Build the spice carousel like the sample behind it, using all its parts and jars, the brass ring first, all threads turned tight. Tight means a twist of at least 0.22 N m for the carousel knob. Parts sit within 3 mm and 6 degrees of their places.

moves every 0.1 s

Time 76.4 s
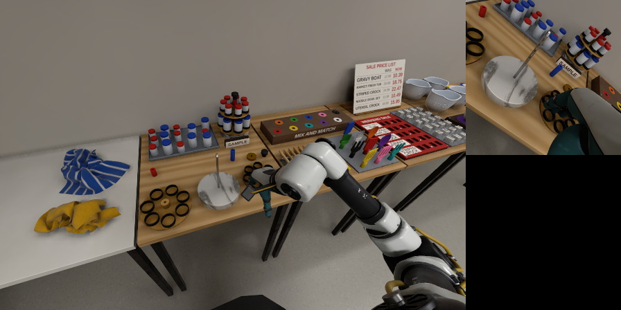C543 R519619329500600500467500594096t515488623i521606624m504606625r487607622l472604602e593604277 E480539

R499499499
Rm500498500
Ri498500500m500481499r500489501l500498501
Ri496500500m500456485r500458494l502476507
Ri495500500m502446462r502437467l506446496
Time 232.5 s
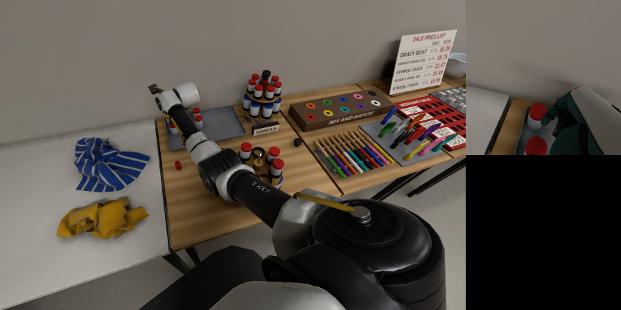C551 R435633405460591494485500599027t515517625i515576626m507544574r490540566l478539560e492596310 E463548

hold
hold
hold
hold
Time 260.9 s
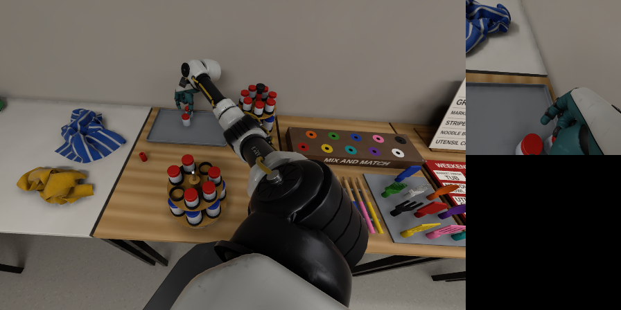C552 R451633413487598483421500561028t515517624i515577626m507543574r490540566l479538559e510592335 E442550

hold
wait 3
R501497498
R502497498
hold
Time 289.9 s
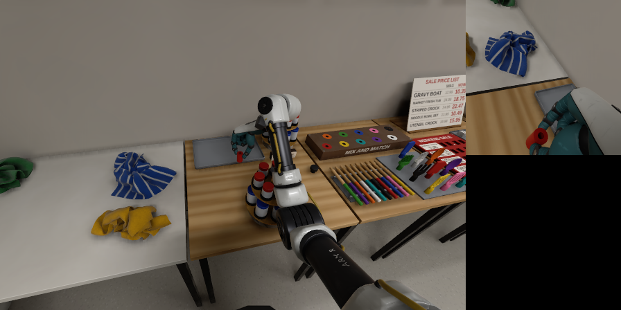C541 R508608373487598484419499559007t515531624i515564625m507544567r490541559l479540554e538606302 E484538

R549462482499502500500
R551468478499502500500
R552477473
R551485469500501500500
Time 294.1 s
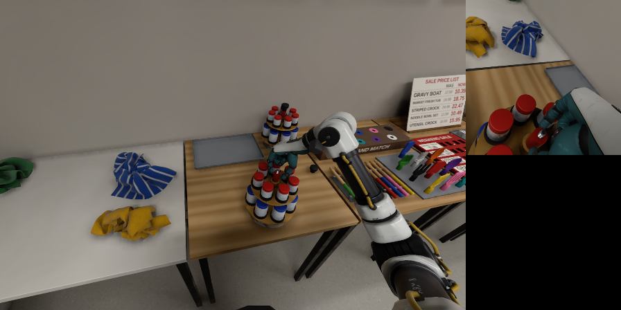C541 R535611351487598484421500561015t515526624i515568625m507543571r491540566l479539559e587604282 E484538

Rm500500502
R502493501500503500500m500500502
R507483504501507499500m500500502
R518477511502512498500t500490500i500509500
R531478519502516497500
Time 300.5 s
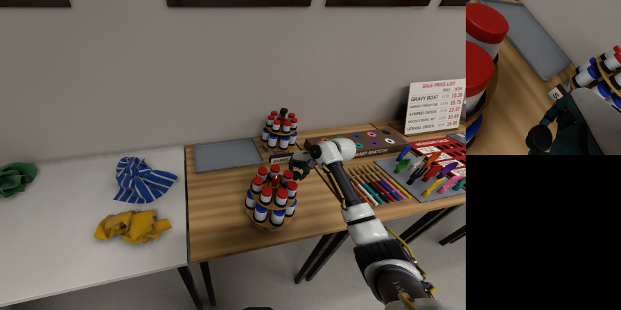C541 R564641380500600500447500585018t515525624i515570625m507545563r490542556l478541551e580609283 E484538

R499471499e498474501
R499474499e498475500
R499477499e498476500
R499477499e498476500
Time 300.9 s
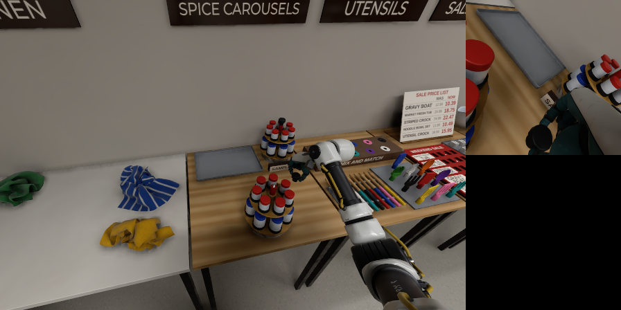C539 R564641383500600500447500585018t515525624i515570625m507545563r490542556l478541551e578611286 E484538

R499476499e498475500
R499475498e499474500
R499475498e499474500
R499475498e499474500
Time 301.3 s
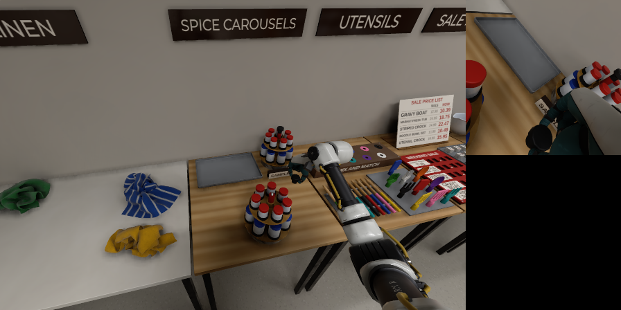C539 R563641385500600500447500585018t515525624i515570625m507545563r490542556l478541551e576611287 E484538

R500477499e499475500
R500480499e498476500
R500487499e498482500
hold
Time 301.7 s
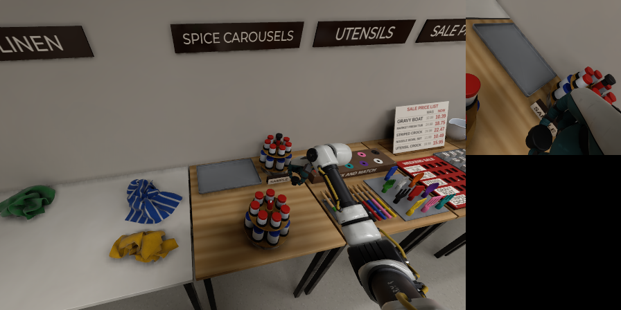C538 R563643386500600500447500585018t515525624i515570625m507545563r490542556l478541551e575612288 E484538

hold
hold
hold
hold
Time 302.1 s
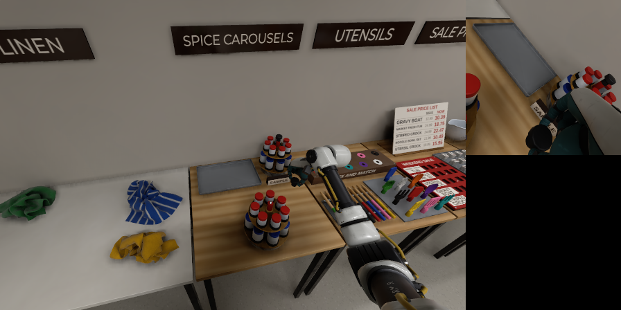C538 R563644386500600500447500585018t515525624i515570625m507545563r490542556l478541551e575612288 E484538

R498493498500493500500
R496489497500487500500
R491486495500482500500
R486485491500481500500
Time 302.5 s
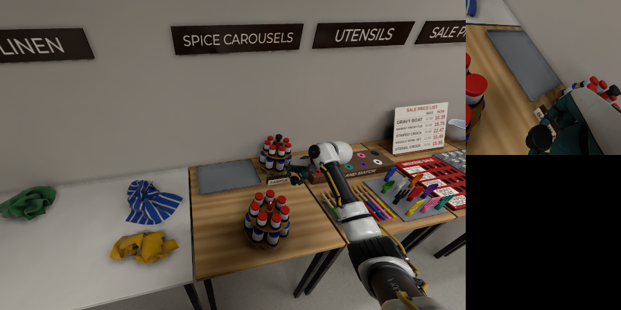C538 R562642385500600500436500577018t515525624i515570625m507545563r490542556l478541551e575610290 E484538

R476484485500480500500
R469482479500480500500
R461482473500480500500
R460483470500480500500
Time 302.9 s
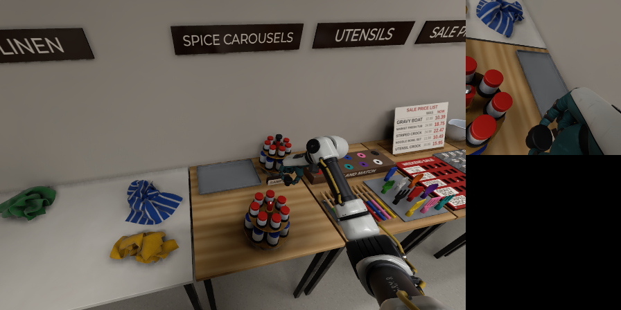C538 R551636378500600500418500558018t515525624i515570625m507545563r490542556l478541551e574610290 E484538

R460486470500480500500
R463489472500480500500
R470493476499480500500
R477496482499481501500
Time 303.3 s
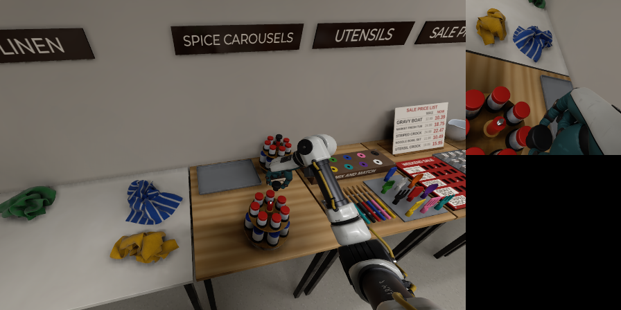C538 R538633368501600501406500534018t515525624i515570625m507545563r490542556l478541551e570614290 E484538

R485497487499482501500
R490498491500484500500
R495498495500489500500t502508499r500501499
hold
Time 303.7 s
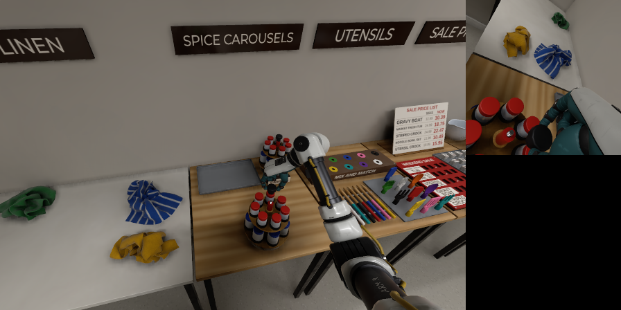C538 R534633365500600500401500514018t515525624i515570625m507545563r490542556l478541551e567614292 E484538

hold
hold
R498498490
R498498483
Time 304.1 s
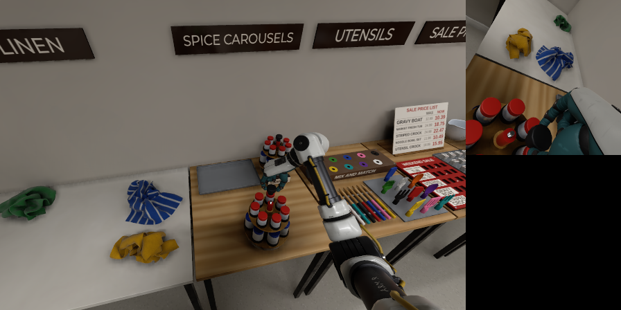C538 R533633365500600500401500513018t516525625i515570625m507545563r490543556l478541551e567614291 E484538

R498498479
R499498482t500508498
R499500487
R498502493
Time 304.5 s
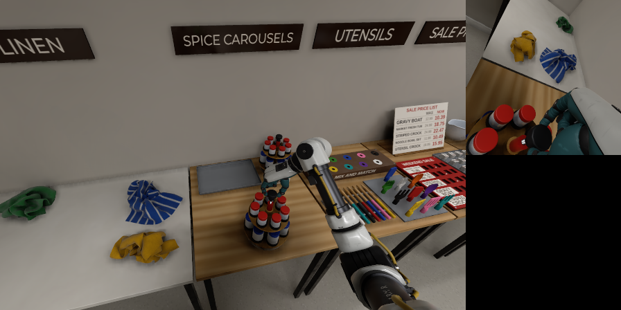C538 R533633358500600500401500513018t516525624i515570625m507545563r490543556l478541551e572616286 E484538

R498502497
R499502499
R500505499
R500507499
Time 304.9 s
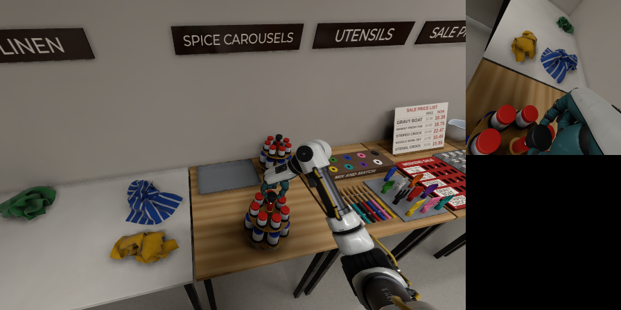C538 R533634357500600500401500513018t516525624i515570625m507545563r490543556l478541551e572616285 E484538

R499505498
hold
hold
hold
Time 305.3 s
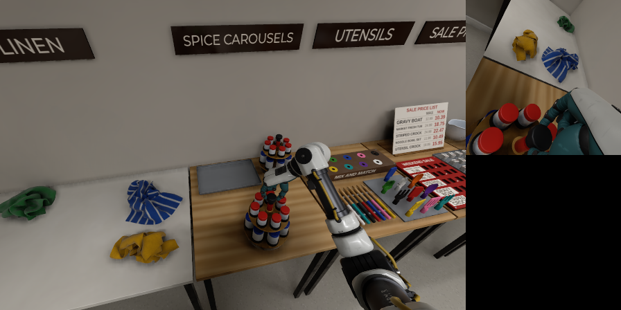C538 R533636357500600500401500513018t516525624i515570625m507545563r490543556l478541551e572617285 E484538

R499499499500522499500t499510498i501490498
R499499499500543499500i501489498
R499499498500558500500t500511498
R500497499501559500500
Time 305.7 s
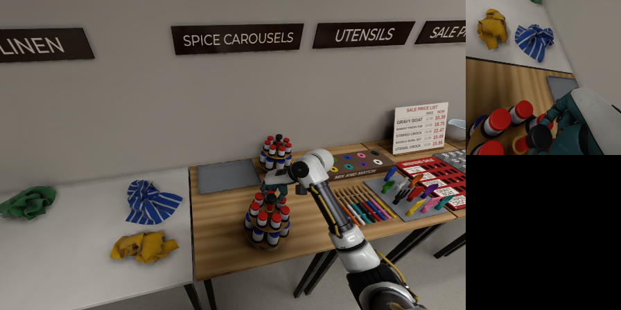C538 R533637357500600499416501554017t515526624i515571625m507545563r490543556l478541551e574621277 E484538

R499497500501558500500
R499498500501556500500
R500498500500555499500
R500498500500554499500
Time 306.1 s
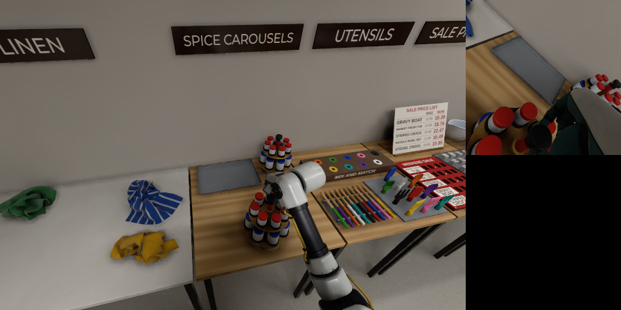C538 R533637357499600500465499594017t515526625i515570625m507545563r490543556l478541551e554632269 E484538

R500498500500556499500
R501498499500558498500
R501498499499559498500
R501498499499560498500
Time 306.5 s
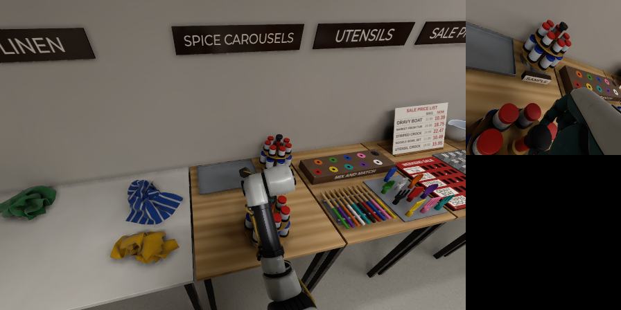C538 R533637357499600500546501589017t515525625i515570625m507545563r490543556l478541551e527632269 E484538

R501498499500560499500
R501498498500560499500
R501497498500547499500t500505499i501495499
R501497498500526499500t500499500i500501500
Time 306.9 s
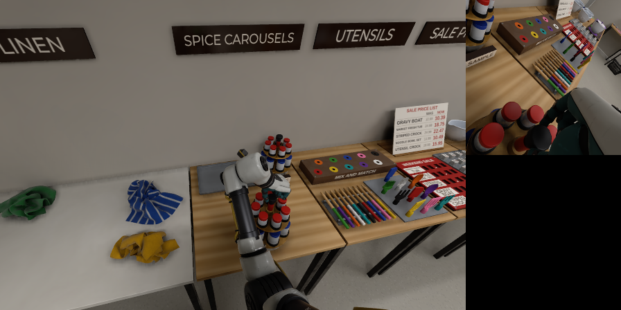C538 R533637357499600500591501541017t515525625i515570625m507545563r490543556l478541551e517626278 E484538

R500498498500495500500t500498500i500503500
R500498498500465500500t500497500i499505500
R500498498500445500500t500497500i500504500
R500498498500437500500i500501500
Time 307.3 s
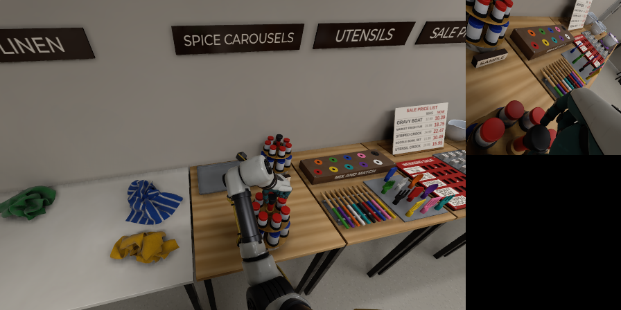C538 R533637357500600500585501553023t515522625i515574625m507545563r490543556l478541551e519629273 E484538

R499498499501438500500t500497500m500499504r500499504l500500502
R499498500501439500500t500499500m500498507l500499503
R499498500501442500500m500498507r500498507l501498506
R499498499500444500500m499500506
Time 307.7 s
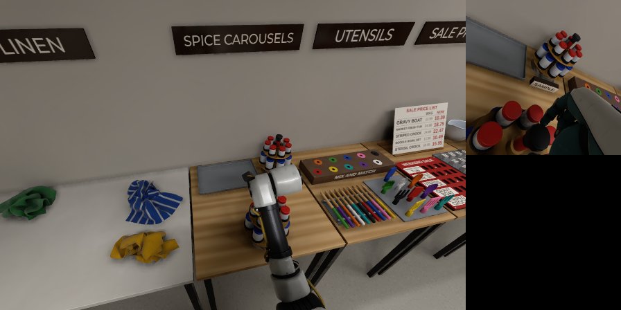C538 R533637357500600500521500598025t515519625i515574625m507544568r490542559l478541554e538633269 E484538

R499498499500446501500m499500504r500500503l500500503
R498498498500447501500m500500503r500500502l500500502
R498498499500448501500r500500502
R498499499500445501500
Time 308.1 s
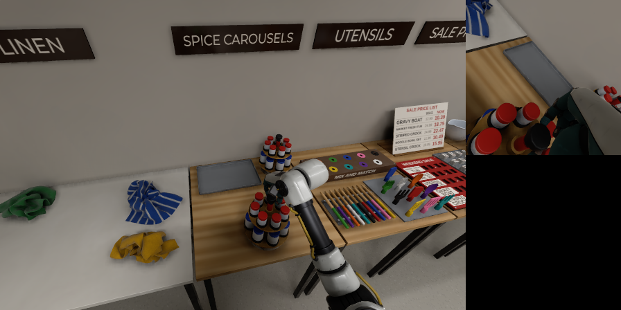C538 R533636357501600500453500588024t515519625i515574625m506543573r490541564l478540558e565627272 E484538

R499498500499442501500t500503499i500499500m500500501r500500501l501500501
R500498500499438501500t500507499i500495500
R500497500499437501500t500506500
R499498500500451501500i499500500
